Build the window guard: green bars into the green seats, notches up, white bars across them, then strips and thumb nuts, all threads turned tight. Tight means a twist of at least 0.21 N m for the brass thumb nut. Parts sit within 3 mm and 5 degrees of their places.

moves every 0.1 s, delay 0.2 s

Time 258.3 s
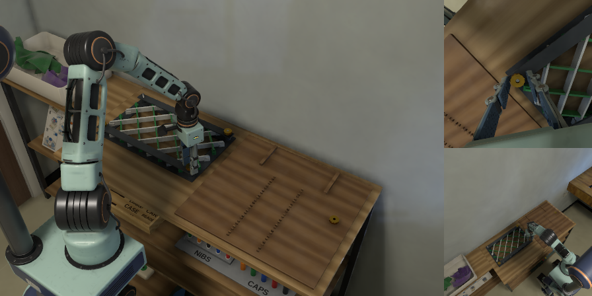C543 R475774527499600500430499571038e427642487

R500500500500445499500
R500500500500446500500
R500500500500446500500
R500500500500446500500
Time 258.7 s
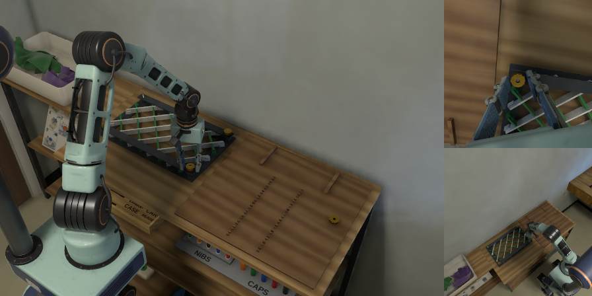C543 R475774527499600500400499496038e434640483

R500500500501446500500e513497493
R500500499501446500500
R500500499500445500500
R500500500500446499500
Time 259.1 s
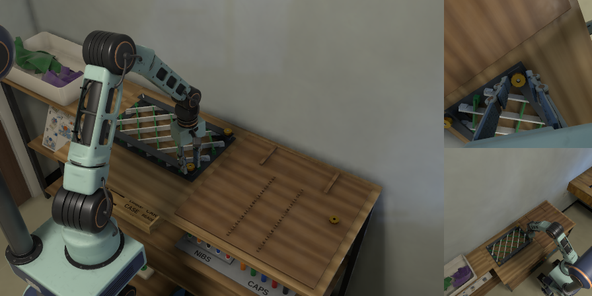C543 R475773527499600500436499423038e440638479

R500500500501445500500
R500500500500446500500
R501500500500447500500
R500500500501447500500e512500493
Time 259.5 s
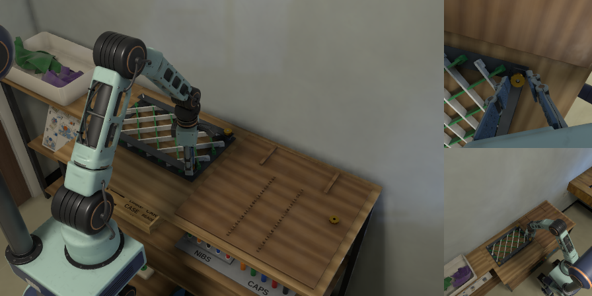C543 R475773527499600500513500401038e447638475

R500500499501445500500
R499500499500448500500e522503488
R500501500500469500500
R501500500501489500500
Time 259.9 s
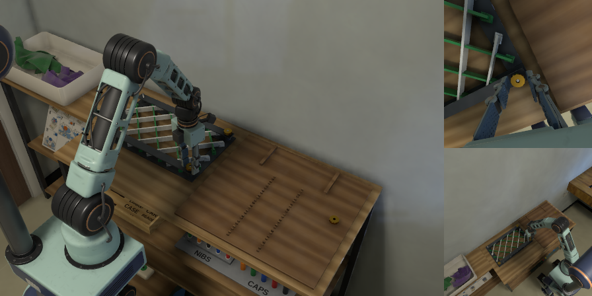C543 R475773527499600500580501441038e454639471

hold
hold
R500500500499524500461e502501500
R500500500499547500500
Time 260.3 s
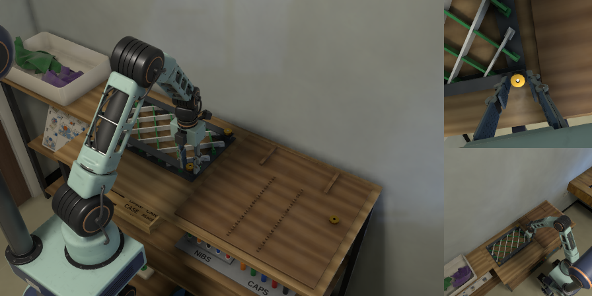C543 R475773527499600500586501449038e456639470

R500500500500555500500
R500500500500555500500
R500500500500555501500
R500500500500555501500
